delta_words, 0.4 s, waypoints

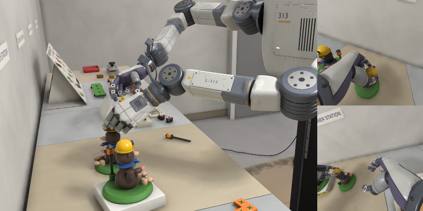R -129 315 1090, -4 64 -77, -100 0 5, 54, tips 15 12 124, 24 81 125, 7 82 125, -10 40 66, -22 39 60. L -147 339 882, -55 71 43, 62 0 79, 19, tips 15 -23 124, 15 -70 125, 6 -44 68, -10 -41 60, -21 -40 55. Base. Camera 470, -1 31 95, 100 4 0

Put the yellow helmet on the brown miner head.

R right 0 open 1t500499500i500500500m500500500r500500500l500500500 L down 5 near 1 tipaway 0 close 15t500496500i500504500m500500499r500500499l500500500 B500500500
